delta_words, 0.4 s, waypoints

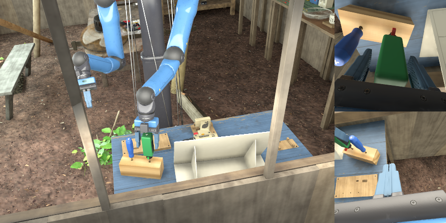R -407 740 1178, 18 72 -67, -97 0 -26, 0. L -144 859 1019, -5 97 -22, 98 1 -20, 71. Base. Camera 1854, -4 56 83, 100 7 0

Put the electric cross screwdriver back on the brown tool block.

R right 0 open 5 L right 1 up 62 away 5 tipaway 0 B500500500
